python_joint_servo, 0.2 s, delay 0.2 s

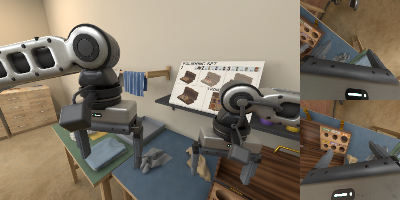R joints 103 36 -86 110 -76 97 -105, 388 -112 327, 0 0 -100, 0 100 0, 110. L joints 121 44 -85 120 123 -101 80, 312 140 411, 0 0 -100, 0 100 0, 110. Torso joints 484. Base. Head 11 18. Camera 132 19 601, 93 18 -31, 19 -98 0
right.servo_j([1.793, 0.636, -1.500, 1.922, -1.332, 1.696, -1.834])
right.gripper.move(0.110)
left.servo_j([2.107, 0.761, -1.489, 2.087, 2.140, -1.756, 1.396])
left.gripper.move(0.110)
torso.move(0.484)
base.move(0.000, 0.000, 0.000)
head.move(0.193, 0.316)

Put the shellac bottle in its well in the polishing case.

left.servo_j([2.107, 0.761, -1.489, 2.088, 2.140, -1.755, 1.398])
base.move(0.033, -0.004, -0.241)
